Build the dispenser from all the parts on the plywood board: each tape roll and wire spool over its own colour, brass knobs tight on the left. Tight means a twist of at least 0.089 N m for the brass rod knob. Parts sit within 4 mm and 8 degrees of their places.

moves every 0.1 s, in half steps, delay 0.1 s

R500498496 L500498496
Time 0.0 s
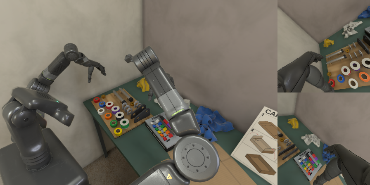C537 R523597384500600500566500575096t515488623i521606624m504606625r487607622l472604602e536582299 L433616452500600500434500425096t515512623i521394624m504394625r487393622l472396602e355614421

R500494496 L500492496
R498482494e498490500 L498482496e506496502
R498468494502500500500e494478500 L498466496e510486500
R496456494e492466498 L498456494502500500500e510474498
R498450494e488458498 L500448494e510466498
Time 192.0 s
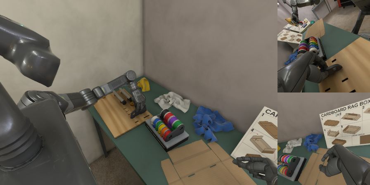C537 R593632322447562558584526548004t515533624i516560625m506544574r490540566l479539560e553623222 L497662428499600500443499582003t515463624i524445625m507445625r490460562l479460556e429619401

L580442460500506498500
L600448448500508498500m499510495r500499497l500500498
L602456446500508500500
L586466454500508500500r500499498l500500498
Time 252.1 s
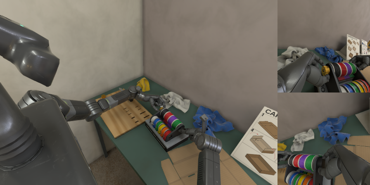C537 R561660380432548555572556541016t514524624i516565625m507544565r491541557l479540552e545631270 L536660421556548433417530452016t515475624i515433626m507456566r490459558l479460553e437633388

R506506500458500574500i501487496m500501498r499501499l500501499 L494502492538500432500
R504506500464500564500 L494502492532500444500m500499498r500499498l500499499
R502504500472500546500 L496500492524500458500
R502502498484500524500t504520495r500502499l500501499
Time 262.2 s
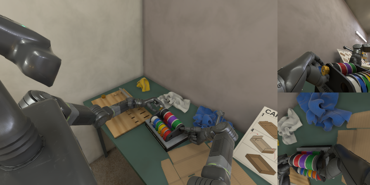C537 R561660380414524545537591521017t514523625i515565625m507544563r490543556l478542551e548616288 L536660421574535443439571465016t515474624i515433625m507455562r490457556l478459551e445635384

hold
Rt502510498i501493498 Lt501491498i502510498
R500498496500500498500t501500500i500499500 L498496498500500502500t501500500i500501500
R500496496508500486500t500499500i500501500 L498496498494500512500t500501500i500499500
R498494496518500470500t500499500i500502500 L500496498484500528500t500501500i500499500
R496492494530500448500t500499500i500502500 L502494500474500546500t500502500i500498500
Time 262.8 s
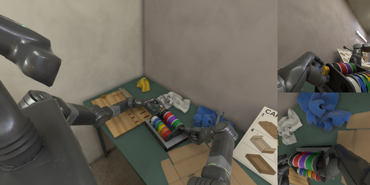C537 R562660380416528546542588524020t514521625i515566625m507544563r490543556l478542551e549620283 L536660421572537442436567463019t515476624i515431626m507455562r490457556l478459551e442636384

R494492494540500432500t500498500i500503500e498562404 L504494500466500562500t500503500i500498500
R492490492548500420500t501497499i500505500m500499504r500498503l500498503 L506494502460500572500t500504500i500495499m500501504r500502504l500501501e468466546
R488490492552500414500t501499499i500505500m500500506r500497504l500499503 L508494502456500578500t500502500i500497500m500502507l501502505
R488490492554500410500t501501499m500500506r500498507l501498505 L508496504454498580500i500498500m500501508r500502507l500501504
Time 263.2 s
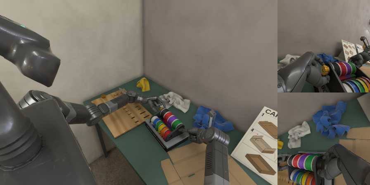C537 R562660379435550556575550543024t514518624i515571625m507544565r490542557l478541552e547632264 L536660421553549431416525452023t515479624i515427625m507456565r490458558l478459552e436631391

R486492492554500410500t501502500m500500506r500500504l501499503 L508498502452498582500m499501507l500501503
R486494492550500416500m500499505r500500503 L506500502456498576500r500500504l500500502
R488496494542500430500r500500502l500500502 L506498502464500564500m500500502r500500502
R492498496530500452500r500499503 L504498500476500544500m500499502r500500502l501500502
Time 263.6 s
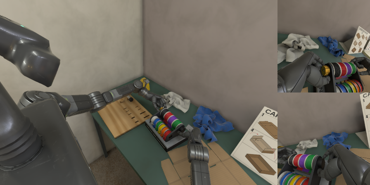C537 R560659379467557575586484549023t515520624i515573625m507543573r490541563l478540556e536643253 L536660421528546416419465454023t515480624i515426626m506457573r490459564l478460556e449617398

R498500496516500474500m500500501r500500502 Lr500500502
Rr500500502l500500502 Ll500500502
R500498498 Ll500500502
L498496498500500500500
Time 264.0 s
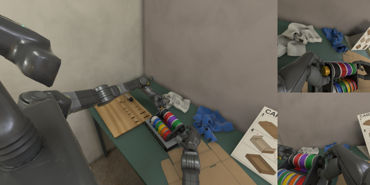C537 R560659379476554581581466547023t515520624i515573625m507543574r490540566l478540558e532645253 L537660422522543412425450457024t515480624i515426626m506456574r490459566l478461558e454612399

hold
Rl501499501 L500496496
hold
hold
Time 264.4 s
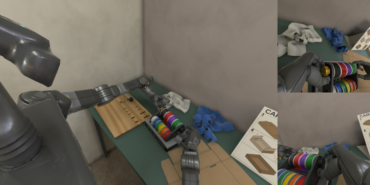C537 R560659379476554581581466547023t515520624i515573625m507543574r490540566l479539560e532645253 L537660422522543412425450457024t515480624i515426626m506456574r490459566l479461559e454612399

hold
hold
hold
R500496500
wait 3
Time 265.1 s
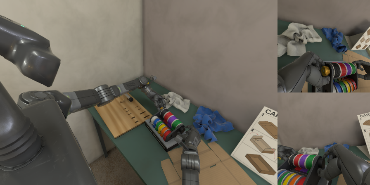C537 R560659379476554581581466547023t515520624i515573625m507543574r490540566l479539560e532645253 L537660422522543412425450457024t515480624i515426626m506456574r490459566l479461559e454612399

Rt500504500i500496500 Lt500495500i500506500
hold
Rt500504500i500496500 Lt500495500i500507500
Rt500504500i500496500 Lt500501500i500507500
Rt500504500i500496500 Li500505500
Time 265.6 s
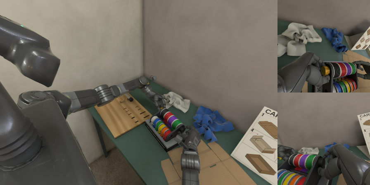C537 R560659379476554581581466547017t515524624i515569625m507543574r490540566l479539560e532645253 L536660422522543412425450457018t515477625i515432626m506456574r490459566l479461559e454612399

Rt500501500i500498500 Lt501493499i501507498
Rt501507498i501493498m500501499r500500498l500500498 Lt501486497i502513496m500500497r500500497l500500498
Rt501514496i502487496m500500497r500500497 Lt502481495i503518494l501500497
R500498498496500508500t501517495i502484495m500500497l501500497 L498496498504500494500m500500497r500500497
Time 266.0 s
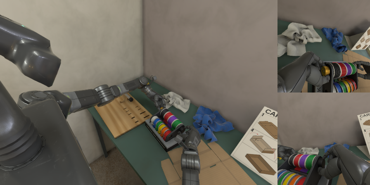C537 R560659379476554581581466547016t515525624i515568625m507544573r490540564l479539558e532645253 L537660421522543412425450457016t515476624i515434626m506456572r490459564l479461558e454613399

R504496500486500528500m500500497r500500497l501501497 L496496496514500476500t502482495i503518494m500500497r500500497l501499498
R506496502472500550500i502484496m500500497r500500497 L496494496526500456500m500500497r500500497l501500498
R510498502458500572500t502516496m500500497r500500497l500500498 L492494494538500436500m500500497r500500497l500500498
R512502502450500584500m500500497r500500497l500500498 L492494494544500424500e426572466
